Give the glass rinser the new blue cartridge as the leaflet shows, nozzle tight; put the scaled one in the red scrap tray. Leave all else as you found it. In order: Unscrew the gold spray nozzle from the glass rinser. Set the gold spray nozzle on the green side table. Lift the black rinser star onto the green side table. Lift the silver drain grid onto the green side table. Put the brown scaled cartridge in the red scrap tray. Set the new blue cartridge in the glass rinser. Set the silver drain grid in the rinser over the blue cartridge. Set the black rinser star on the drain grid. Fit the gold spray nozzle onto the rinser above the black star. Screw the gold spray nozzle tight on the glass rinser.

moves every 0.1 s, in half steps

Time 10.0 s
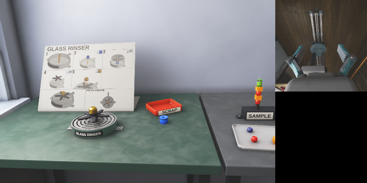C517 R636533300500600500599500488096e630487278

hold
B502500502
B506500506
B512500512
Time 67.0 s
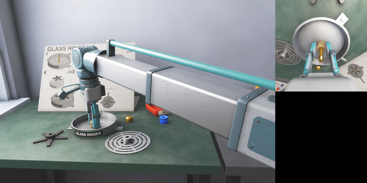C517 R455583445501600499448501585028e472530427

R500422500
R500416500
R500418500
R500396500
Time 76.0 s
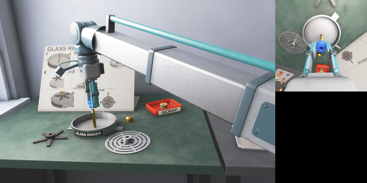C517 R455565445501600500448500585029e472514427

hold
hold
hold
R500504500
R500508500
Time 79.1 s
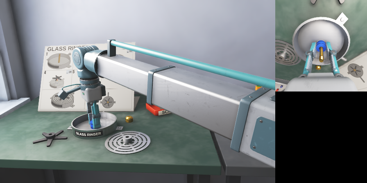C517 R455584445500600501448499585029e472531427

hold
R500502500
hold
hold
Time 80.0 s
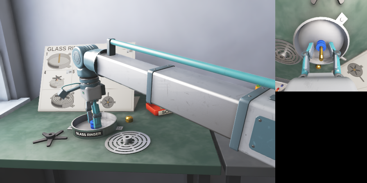C517 R455582445500600500448500585046e472529427

R500434500
R500424500
R501422498
R516430487
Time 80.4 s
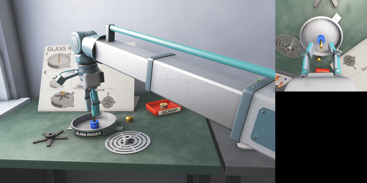C517 R455570444500600500448500585046e472518427

R533446472
R559464450
R577482433
R590496421
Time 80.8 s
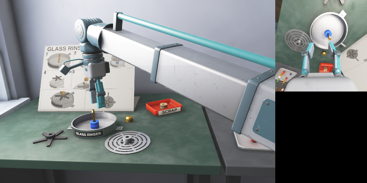C517 R463563438500600500448500585046e480512420

R594506419
R592524420
R585542427
R569564440
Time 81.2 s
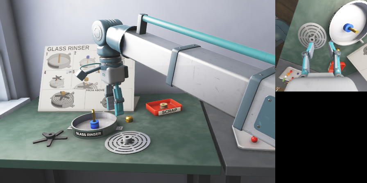C517 R478566424500600500448500585046e495515406

R549576458
R529574477
R513562490
R504540495
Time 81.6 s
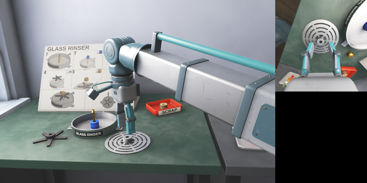C517 R485578418500600500448500585046e501526400

R501518498
hold
hold
R500520500
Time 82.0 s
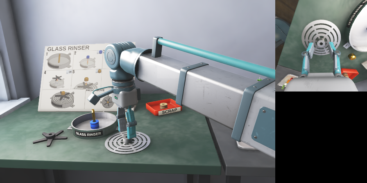C517 R485580418500600500448500585046e502528400

R500536500500500500460
R500536500500500500460
R500520500500500500460
R500506500500500500460
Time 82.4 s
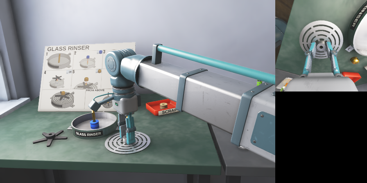C517 R485585418500600500448500585027e502532400

R500500500500500500468
R500500500
hold
hold
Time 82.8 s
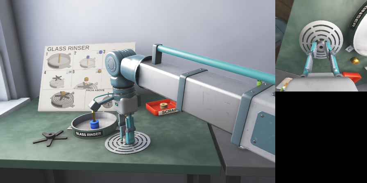C517 R485585418500600500448500585026e502532400

R500488500
R500472500
R500452500
R499438502
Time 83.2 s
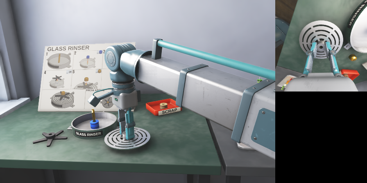C517 R485580418500600500448500585026e502529400

R495426503
R487420510
R469418526
R448426545
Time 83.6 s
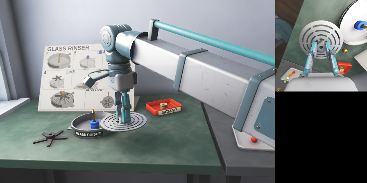C517 R482567420500600500448500585026e499518402

R429446563
R414468575
R409486578
R408496580
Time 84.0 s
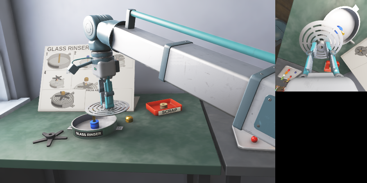C517 R468561433500600500448500585026e486511414

R415506573
R426512563
R447522547
R466526529
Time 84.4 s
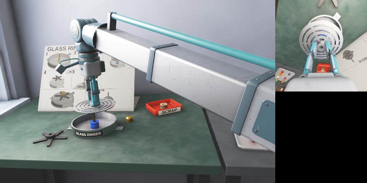C517 R456563443500600500448500585026e474512425

R484520513
R493512505
hold
hold
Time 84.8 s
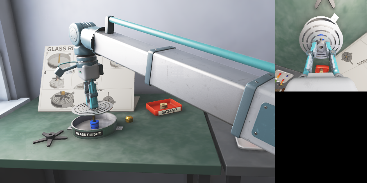C517 R455566445500600500448500585026e472514427

hold
R500504500
R500508500
R500512500
R500516500
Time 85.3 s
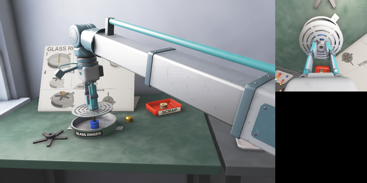C517 R455567445500600500448500585026e472515427

R500524500
R500534500
R500542500
R500548500
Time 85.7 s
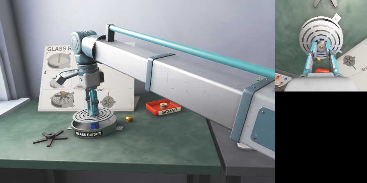C517 R455573445500600500448500585026e472520427

R500546500
R501536498
R500520500
R500510500
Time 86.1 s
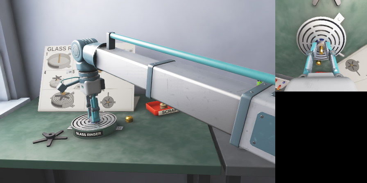C517 R455578444500600500448500585026e472525427

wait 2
R500506500500500500520
R500504500
R500502500
hold
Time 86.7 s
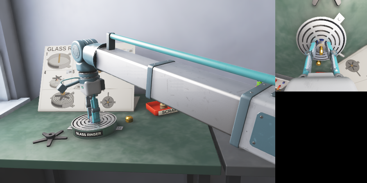C517 R455579445500600500448500585037e472526427

R500498500
hold
hold
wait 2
R500484500
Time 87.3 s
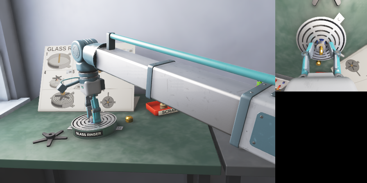C517 R455578445500600500448500585046e472526427

R500466500
R500442500
R496428499
R476428488
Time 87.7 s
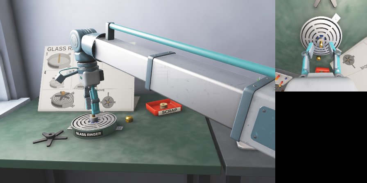C517 R454569444500600500448500585046e472518427

R449442477
R416464461
R391484451
R377508442
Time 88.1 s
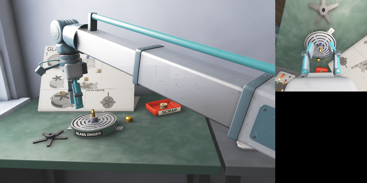C517 R440563438500600500448500585046e461511423

R376528444
R395560452
R419582463
R452586477
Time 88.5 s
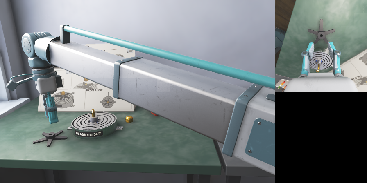C517 R423573430501600500448500585046e443518416

R476574488
R493546497
hold
R500506500
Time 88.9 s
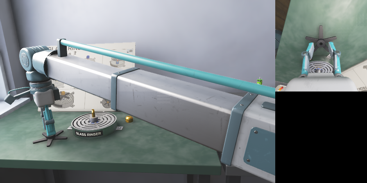C517 R421581429500600500448500585046e441527415

hold
hold
R500516500
R501530498500500500460
R501530498500500500460
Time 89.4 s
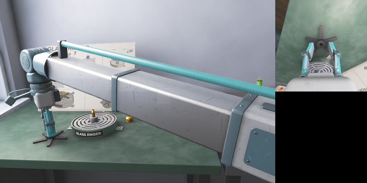C517 R421583429500600500448500585046e441529415

R500516500500500500460
R500504500500500500460
R500500500500500500468
hold
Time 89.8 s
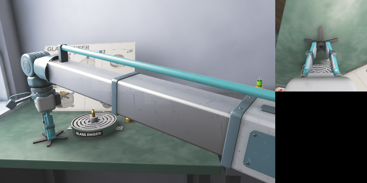C517 R421585429500600500448500585028e441531415

hold
hold
R500488500
R500472500
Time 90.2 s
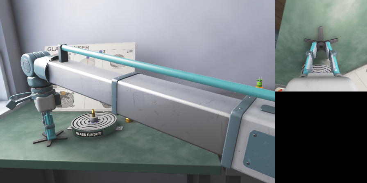C517 R421585429500600500448500585028e441531415

R500452500
R500438500
R507422503
R521412509
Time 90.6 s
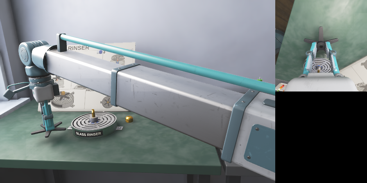C517 R421575429500600500448500585028e441522415

R550414525
R578426537
R605452548
R618476554
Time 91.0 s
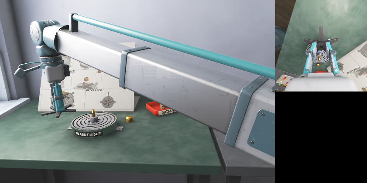C517 R432562435500600500448500585028e451511419

R618498554
R608508551
R582518538
R554526525
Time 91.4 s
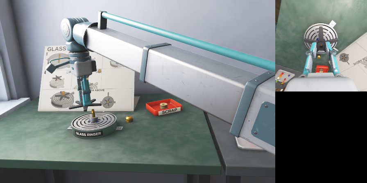C517 R451562443500600500448500585028e469511426

R528522513
hold
hold
hold
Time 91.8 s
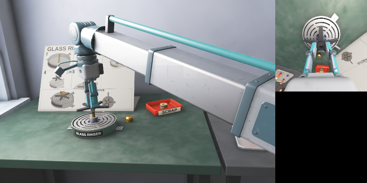C517 R455565445500600500448500585028e472514427

hold
R498506499
R498510499
R499514502
R499518502
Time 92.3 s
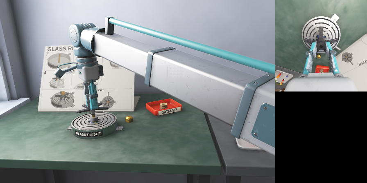C517 R455567445500600500448500585028e472515427

R500524500
R500532500
R500532500
R500530500
